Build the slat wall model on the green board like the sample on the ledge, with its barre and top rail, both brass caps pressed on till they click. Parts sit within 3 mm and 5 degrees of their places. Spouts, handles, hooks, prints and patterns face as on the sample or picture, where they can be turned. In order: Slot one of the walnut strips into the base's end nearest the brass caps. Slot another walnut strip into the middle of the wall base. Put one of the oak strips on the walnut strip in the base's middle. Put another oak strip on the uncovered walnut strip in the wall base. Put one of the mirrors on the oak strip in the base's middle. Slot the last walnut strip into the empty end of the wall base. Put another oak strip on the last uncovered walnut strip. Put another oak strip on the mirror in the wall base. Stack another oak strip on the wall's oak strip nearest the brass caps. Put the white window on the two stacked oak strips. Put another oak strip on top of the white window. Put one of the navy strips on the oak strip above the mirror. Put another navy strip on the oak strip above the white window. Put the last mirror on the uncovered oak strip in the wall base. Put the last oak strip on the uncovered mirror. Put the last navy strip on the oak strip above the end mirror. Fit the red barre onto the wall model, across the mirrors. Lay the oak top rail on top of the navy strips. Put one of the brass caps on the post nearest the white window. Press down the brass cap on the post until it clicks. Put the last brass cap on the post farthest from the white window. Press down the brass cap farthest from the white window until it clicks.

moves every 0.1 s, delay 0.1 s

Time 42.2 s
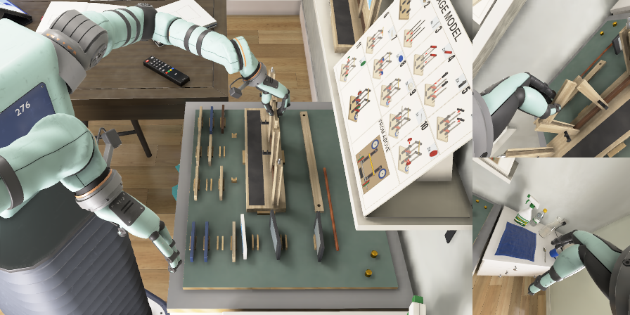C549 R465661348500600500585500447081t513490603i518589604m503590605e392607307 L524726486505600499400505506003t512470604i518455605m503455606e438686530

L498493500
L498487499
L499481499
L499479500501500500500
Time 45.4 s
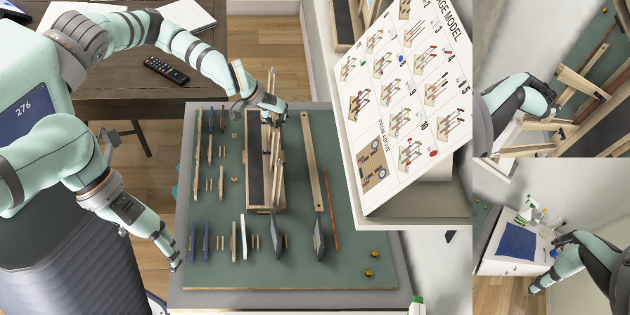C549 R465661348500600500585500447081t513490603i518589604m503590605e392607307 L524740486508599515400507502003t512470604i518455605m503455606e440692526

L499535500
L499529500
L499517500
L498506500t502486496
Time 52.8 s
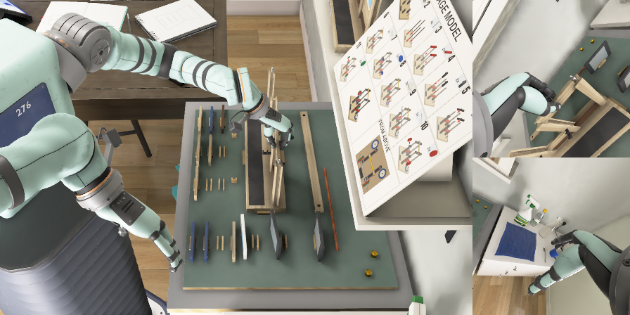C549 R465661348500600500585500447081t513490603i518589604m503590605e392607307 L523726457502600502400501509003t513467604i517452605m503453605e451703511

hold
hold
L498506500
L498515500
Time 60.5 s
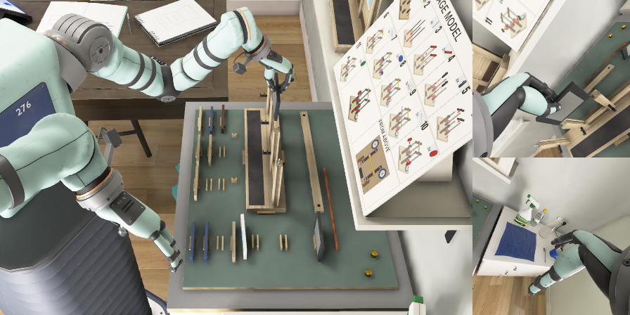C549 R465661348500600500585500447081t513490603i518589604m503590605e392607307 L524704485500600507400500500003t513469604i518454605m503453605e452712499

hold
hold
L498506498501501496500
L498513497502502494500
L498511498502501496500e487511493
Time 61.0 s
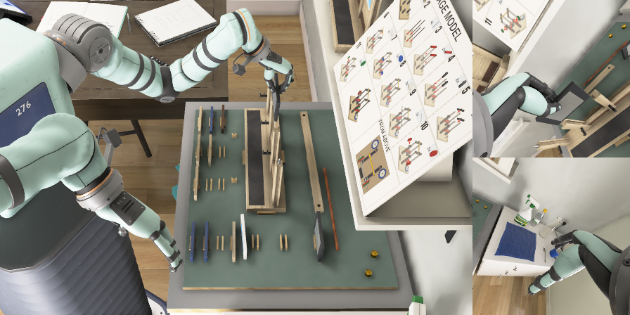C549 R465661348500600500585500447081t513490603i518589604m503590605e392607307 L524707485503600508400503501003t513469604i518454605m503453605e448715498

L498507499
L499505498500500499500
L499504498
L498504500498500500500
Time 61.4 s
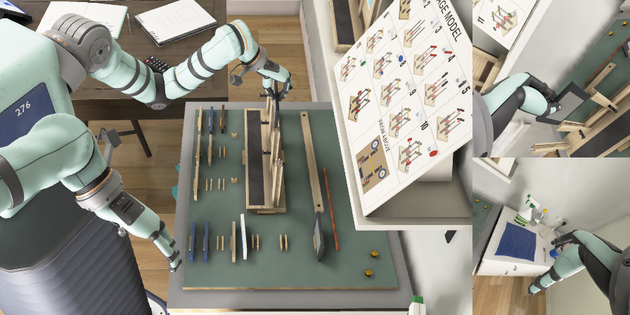C549 R465661348500600500585500447081t513490603i518589604m503590605e392607307 L524711484506599509400506502003t513469604i518454605m503453605e445717497

L498505501497500500500
L498506503496500500500
L498505504495500500500
L499502502
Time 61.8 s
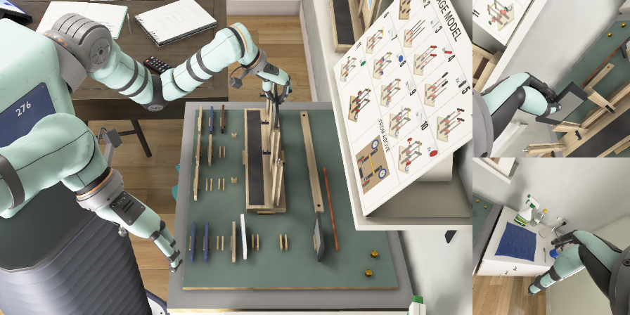C549 R465661348500600500585500447081t513490603i518589604m503590605e392607307 L524714485506600504400505501003t513469604i518454605m503453605e443718497

L499499501499500499500
hold
L498498499
L498500499
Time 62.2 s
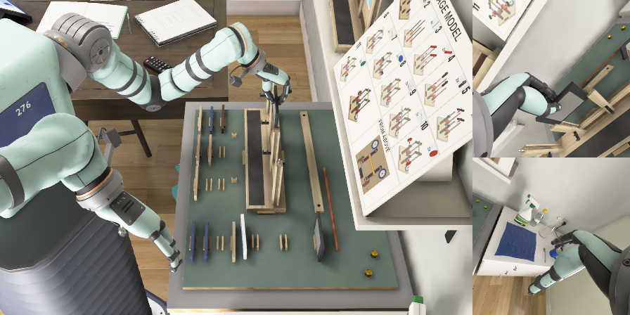C549 R465661348500600500585500447081t513490603i518589604m503590605e392607307 L524715486506600502400506501003t513469604i518454605m503453605e442718497

L499508499m501506497
L499518500
L498531500500500500500
L498540500
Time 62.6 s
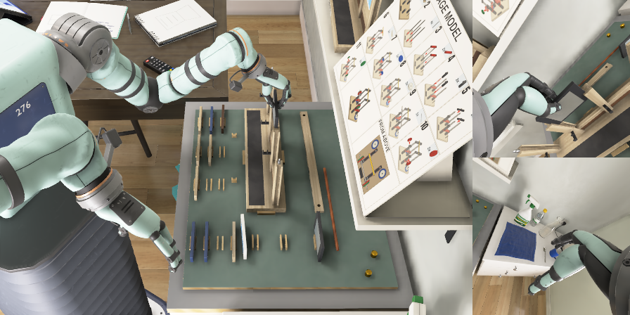C549 R465661348500600500585500447081t513490603i518589604m503590605e392607307 L524721486506600502400506501003t513469604i518454605m503453605e437720495

L499540500
L499534500
L498520499
L498508499
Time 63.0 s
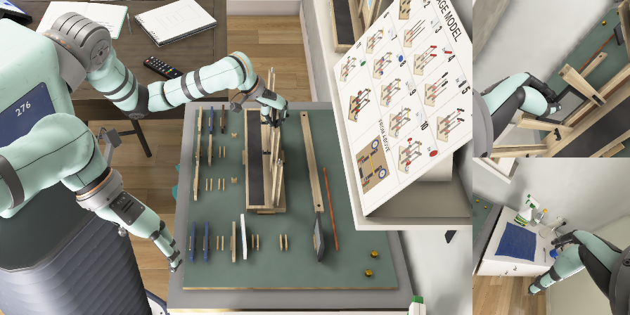C549 R465661348500600500585500447081t513490603i518589604m503590605e392607307 L524738486506600502400506501003t513469604i518454605m504453605e430723494

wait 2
L499499500t500490497i500507497m500504498
Lt500497499i500502499m500501499
Lt500501500i500499500m500499500
Lt500501500m500499500
L499497500t500502500i500498500m500498500
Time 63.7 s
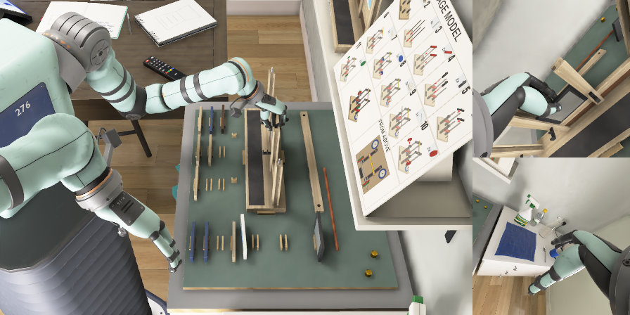C549 R465661348500600500585500447081t513490603i518589604m503590605e392607307 L524739486506600502400506501006t513470604i518452605m503452605e430723494

L499494500t500502500i500498500m500497500
L499486500t500506500i500493500m500494500
L496481500t500506500i500492500m500493500
L485483502t500505500
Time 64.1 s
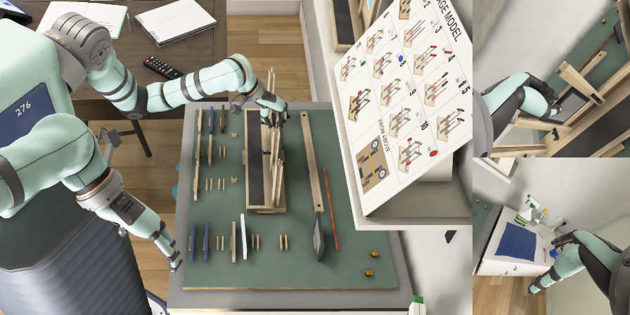C549 R465661348500600500585500447081t513490603i518589604m503590605e392607307 L523735486506600502400506501016t513475604i518447605m503447605e431722494

L474490506500500501500i500497500e482502503
L465503512e469503503
L461515519499500502500t500501500m500499500e458501506
L464522528e458496508
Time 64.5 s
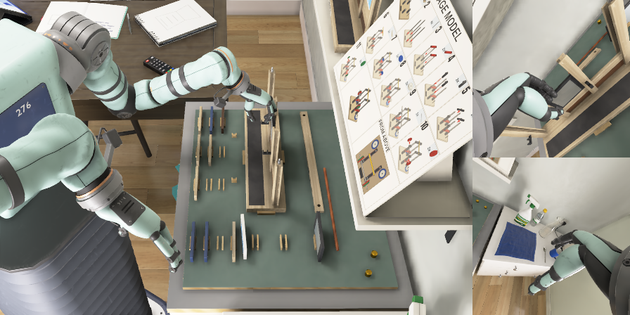C549 R465661348500600500585500447081t513490603i518589604m503590605e392607307 L510736491504600501400504501021t513477604i518444605m503444605e418723496

L470524534500500502500e462493509
L473525537500500502500e468492509
L474525539e472492508
L475525539500500501500e476491508
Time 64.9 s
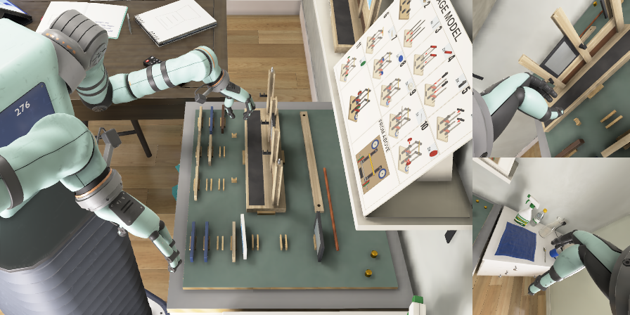C549 R465661348500600500585500447081t513490603i518589604m503590605e392607307 L498748507502600501400502501022t512478604i518444605m503443605e403720500

L476525538499500502500e481491507
L479524533
L482522526
L489513515
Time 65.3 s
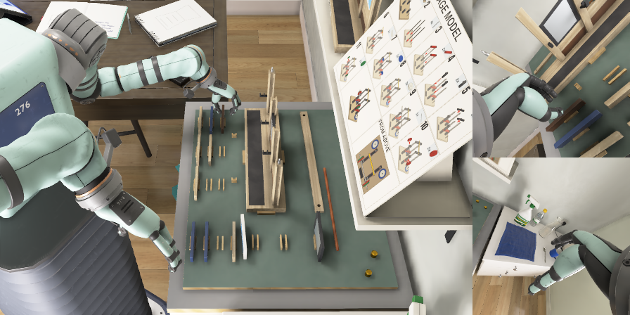C549 R465661348500600500585500447081t513490603i518589604m503590605e392607307 L489759522500600499400500502022t512478604i518444605m503443605e396717503

L496505506
L499500501
hold
L499498499
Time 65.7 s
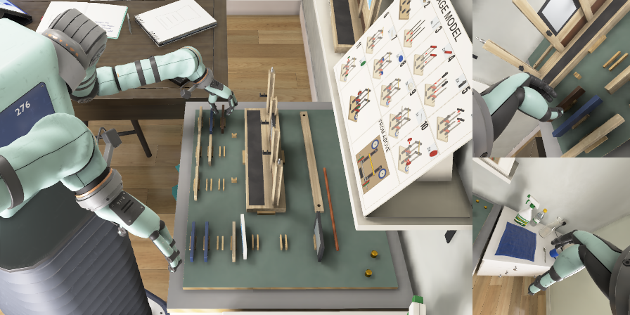C549 R465661348500600500585500447081t513490603i518589604m503590605e392607307 L488761524500600500400500501022t512478604i518444605m503443605e396716503

hold
L499499499t500497500i500503500m500502500
L500505499t500495500i500505500m500505500
L500512499i500505500
L500512499t500496500i500505500m500505500
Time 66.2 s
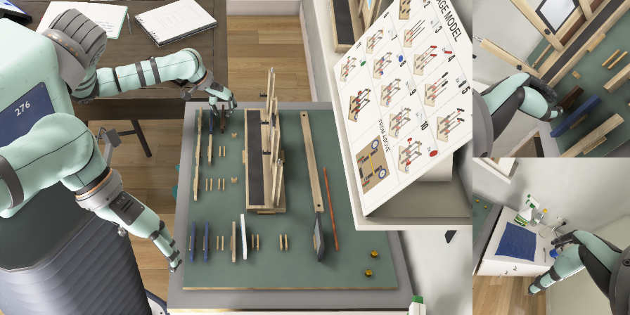C549 R465661348500600500585500447081t513490603i518589604m503590605e392607307 L488764523500600500400500501014t513474604i518448605m503447605e396717502

L500508499t500496500i500505500m500505500
L499503499t500496500i500505500m500505500
Lt500496500i500506500m500505500
Lt500496500i500506500m500505500
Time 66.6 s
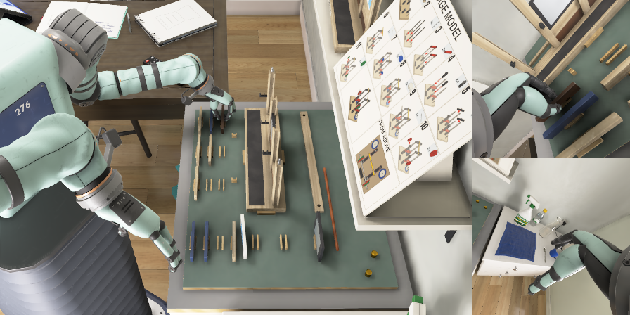C549 R465661348500600500585500447081t513490603i518589604m503590605e392607307 L488766523500600500400500501006t513470605i518452606m503452605e397718501

Lt500498499i500503499m500501499
Lt501493497i499505497m500502498
L499498500t501487495i499508495m500503497
L499491500t501486495i499509496
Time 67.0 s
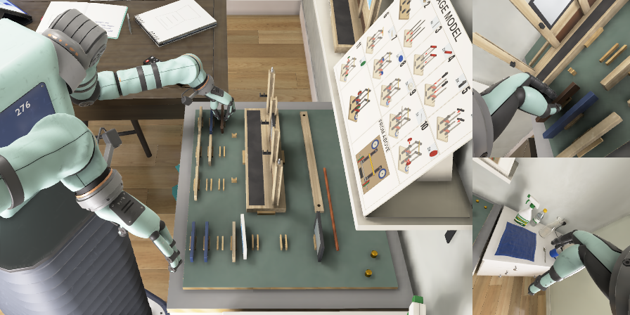C549 R465661348500600500585500447081t513490603i518589604m503590605e392607307 L488766523500600500400500501004t513469604i518454605m503453605e397718501

L500482499
L506473498e504497507
L514466497t502488496e511497511
L521461495498499500500e518495516
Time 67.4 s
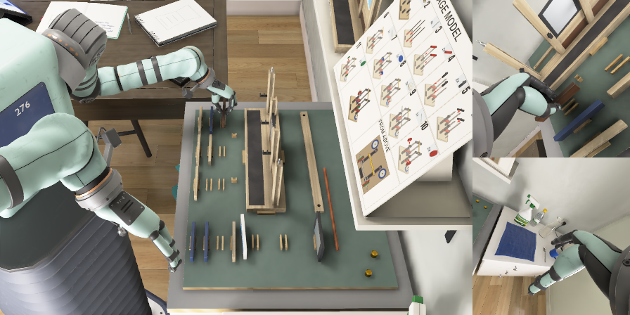C549 R465661348500600500585500447081t513490603i518589604m503590605e392607307 L491756523500600500400500501003t512469604i518454605m503453604e398716504

L525458493
L527458493498500500500
L528458493498500500500
L527457493498500500500
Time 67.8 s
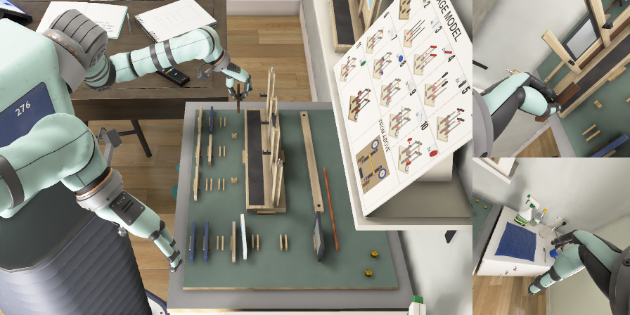C549 R465661348500600500585500447081t513490603i518589604m503590605e392607307 L503738520500600497400500501003t513469604i518454605m503453604e410712514

L527457493e533485518
L528458494498500499500e535484515
L528460494e535482514
L527469494499500500500e533484509
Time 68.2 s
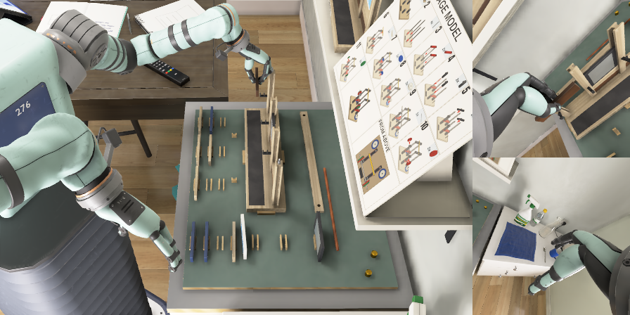C549 R465661348500600500585500447081t513490603i518589604m503590605e392607307 L516721517500600494400500501003t513469604i518454605m503453604e425704521

L524480496499500500500
L515489498
L506496499
hold
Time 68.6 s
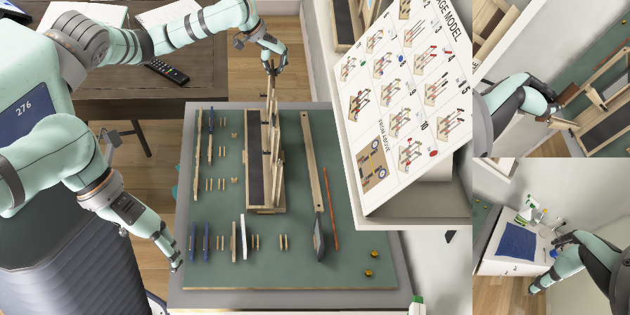C549 R465661348500600500585500447081t513490603i518589604m503590605e392607307 L524716515499600493400499501003t513469604i518454605m503453604e434701522

hold
hold
hold
L499506496499500501500
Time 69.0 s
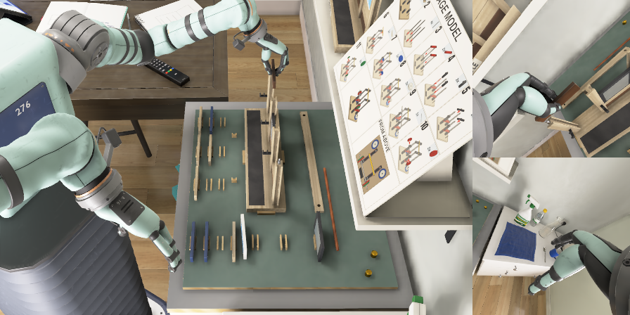C549 R465661348500600500585500447081t513490603i518589604m503590605e392607307 L524716515500600493400500501003t513469604i518454605m503453604e434701522

L499512494498500501500
L498511496
L498508498
L498505501500500500500
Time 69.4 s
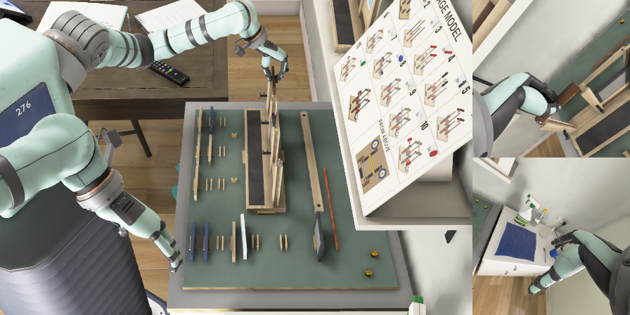C549 R465661348500600500585500447081t513490603i518589604m503590605e392607307 L524721514499600491400499501003t513469604i518454605m503453604e433703520

L498504502
L499504501502500500500
L499505499503500500500
L499506498504500500500
